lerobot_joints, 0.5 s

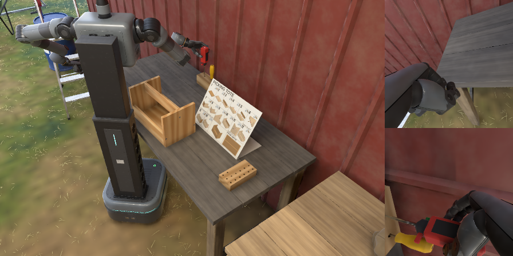R joints 23 33 -32 72 -21 -105 42, 520 -463 1011, -57 -64 -52, 74 -68 3, 36, tips 5 19 122, 26 70 125, 6 72 125, -15 75 121. L joints 5 83 -47 95 125 -19 -42, 414 419 875, -9 -23 -97, -94 34 1, 0, tips 37 -63 103, 25 -43 64, 6 -41 65, -13 -38 59. Torso joints 836. Base. Camera -1440 -613 2048, 75 9 -66, 11 -99 -1
{"right_j1.pos": 23.2, "right_j2.pos": 32.7, "right_j3.pos": -32.4, "right_j4.pos": 71.8, "right_j5.pos": -21.1, "right_j6.pos": -105.4, "right_j7.pos": 41.7, "right_grip.pos": 37, "right_thumb_x.pos": 4.6, "right_thumb_y.pos": 19.2, "right_thumb_z.pos": 122.0, "right_index_x.pos": 25.6, "right_index_y.pos": 70.1, "right_index_z.pos": 124.9, "right_middle_x.pos": 5.6, "right_middle_y.pos": 72.5, "right_middle_z.pos": 124.5, "right_ring_x.pos": -15.1, "right_ring_y.pos": 74.6, "right_ring_z.pos": 120.6, "left_j1.pos": 5.1, "left_j2.pos": 82.7, "left_j3.pos": -47.2, "left_j4.pos": 95.2, "left_j5.pos": 124.5, "left_j6.pos": -18.5, "left_j7.pos": -41.9, "left_grip.pos": 0, "left_thumb_x.pos": 37.4, "left_thumb_y.pos": -62.9, "left_thumb_z.pos": 102.7, "left_index_x.pos": 24.8, "left_index_y.pos": -42.8, "left_index_z.pos": 63.7, "left_middle_x.pos": 5.6, "left_middle_y.pos": -40.6, "left_middle_z.pos": 64.6, "left_ring_x.pos": -13.0, "left_ring_y.pos": -37.8, "left_ring_z.pos": 59.3, "t1.pos": 835.9, "forward.pos": 0.0, "left.pos": 0.0, "turn_left.pos": 0.0}

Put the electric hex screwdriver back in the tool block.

{"right_j1.pos": 23.4, "right_j2.pos": 32.4, "right_j3.pos": -32.6, "right_j4.pos": 71.2, "right_j5.pos": -21.2, "right_j6.pos": -105.1, "right_j7.pos": 41.9, "right_grip.pos": 21, "right_thumb_x.pos": 10.9, "right_thumb_y.pos": 50.2, "right_thumb_z.pos": 114.0, "right_index_x.pos": 24.7, "right_index_y.pos": 52.8, "right_index_z.pos": 119.9, "right_middle_x.pos": 5.6, "right_middle_y.pos": 61.8, "right_middle_z.pos": 121.4, "right_ring_x.pos": -15.1, "right_ring_y.pos": 70.9, "right_ring_z.pos": 119.7, "left_j1.pos": 5.0, "left_j2.pos": 82.6, "left_j3.pos": -47.1, "left_j4.pos": 95.1, "left_j5.pos": 124.6, "left_j6.pos": -18.6, "left_j7.pos": -42.0, "left_grip.pos": 1, "left_thumb_x.pos": 36.7, "left_thumb_y.pos": -64.9, "left_thumb_z.pos": 101.4, "left_index_x.pos": 24.9, "left_index_y.pos": -42.4, "left_index_z.pos": 64.3, "left_middle_x.pos": 5.6, "left_middle_y.pos": -40.8, "left_middle_z.pos": 64.2, "left_ring_x.pos": -12.8, "left_ring_y.pos": -37.9, "left_ring_z.pos": 59.3, "t1.pos": 836.0, "forward.pos": 0.1, "left.pos": 0.0, "turn_left.pos": 0.0}
